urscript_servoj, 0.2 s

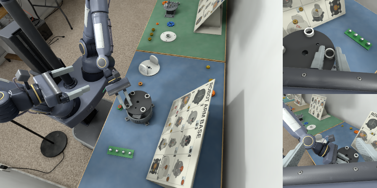R joints -10 -22 -11 114 49 66 95, 332 -127 379, 37 88 -28, 92 -39 -1, 110. L joints -23 23 14 128 46 -23 121, 440 -44 132, 67 -46 -58, -57 -82 1, 22. Torso joints 468. Base. Camera 728 -330 813, -31 45 -84, 89 45 -9
servoj([-0.1826, -0.3827, -0.1896, 1.9931, 0.8524, 1.1516, 1.6667]) # right
rq_move(0) # right
servoj([-0.4046, 0.4094, 0.2530, 2.2376, 0.8054, -0.3943, 2.1162]) # left
rq_move(205) # left
set_torso([0.468])
set_base([0.000, 0.000, 0.0000])

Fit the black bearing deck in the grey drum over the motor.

servoj([-0.3999, 0.4118, 0.2573, 2.2413, 0.7958, -0.4000, 2.1221]) # left
rq_move(255) # left
